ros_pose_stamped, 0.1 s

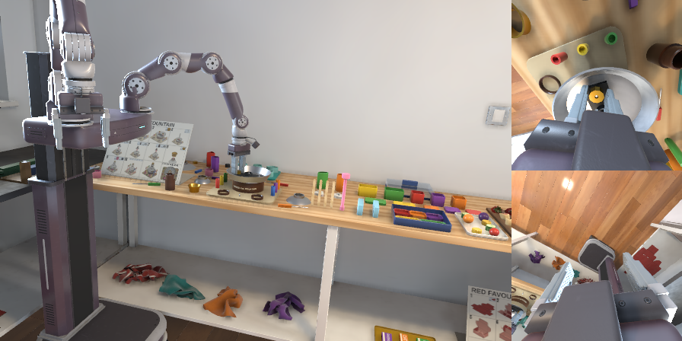R 277 -408 1136, 0 0 -100, -71 -70 0, 94. L 430 410 890, 0 0 -100, 49 87 0, 33. Base. Camera 922 -1208 1337, -24 94 -25, 96 26 6
right_pose: {position: {x: 0.2770, y: -0.4081, z: 1.1362}, orientation: {x: -0.922, y: 0.388, z: 0.001, w: 0.002}}
right_gripper: {position: 0.0940}
left_pose: {position: {x: 0.4299, y: 0.4103, z: 0.8902}, orientation: {x: -0.255, y: -0.967, z: -0.001, w: 0.002}}
left_gripper: {position: 0.0327}
base: {forward: 0.0000, left: 0.0000, turn_left: 0.000}

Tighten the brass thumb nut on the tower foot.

right_pose: {position: {x: 0.2768, y: -0.4081, z: 1.1362}, orientation: {x: -0.922, y: 0.388, z: 0.001, w: 0.002}}
left_pose: {position: {x: 0.4298, y: 0.4102, z: 0.8902}, orientation: {x: -0.013, y: -1.000, z: 0.000, w: 0.002}}
base: {forward: 0.0000, left: 0.0001, turn_left: 0.000}
